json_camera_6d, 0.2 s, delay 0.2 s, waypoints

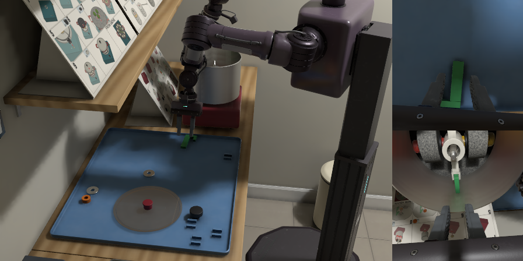R 14 -335 1861, -33 79 52, -12 52 -85, 22. L -41 9 1801, -7 97 25, -98 -12 18, 37. Base. Camera 1008, 1 -85 -52
{"right": {"position": [0.014, -0.335, 1.861], "rotation": [0.937, 0.342, 0.077, -0.118, 0.517, -0.848], "gripper": 0.022}, "left": {"position": [-0.041, 0.009, 1.801], "rotation": [-0.204, 0.226, -0.952, -0.976, -0.118, 0.181], "gripper": 0.037}, "base": [0.000, 0.000, 0.000]}

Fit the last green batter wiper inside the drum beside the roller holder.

{"right": {"position": [0.013, -0.334, 1.862], "rotation": [0.937, 0.342, 0.077, -0.118, 0.517, -0.848], "gripper": 0.022}, "left": {"position": [-0.043, 0.037, 1.812], "rotation": [-0.204, 0.227, -0.952, -0.976, -0.119, 0.181], "gripper": 0.037}, "base": [0.000, 0.001, 0.001]}
